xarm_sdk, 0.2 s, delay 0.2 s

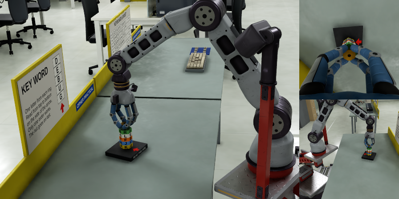R 800 221 126, -1 0 -100, -99 -15 1, 5, tips 18 -10 146, 18 11 145, -18 10 145, -18 -10 145. Base. Camera -368 1360 883, 62 -69 -38, -75 -66 -5
arm.set_servo_cartesian([800.3, 221.5, 125.5, 179.6, 0.0, -81.2])
arm.set_gripper_position(33)
arm.move_thumb(18.4, -10.1, 145.5)
arm.move_index(18.4, 10.8, 145.2)
arm.move_middle(-18.4, 10.3, 144.9)
arm.move_ring(-18.4, -9.7, 145.3)
base.move(0.0, 0.0, 0.0)

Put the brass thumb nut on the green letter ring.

arm.set_servo_cartesian([799.3, 221.5, 125.5, 179.7, -0.5, -119.1])
arm.set_gripper_position(0)
arm.move_thumb(17.3, -2.2, 142.5)
arm.move_index(19.4, -2.6, 139.7)
arm.move_middle(-17.4, -1.7, 139.4)
arm.move_ring(-17.4, 3.7, 139.4)
base.move(-0.1, 0.1, 0.0)
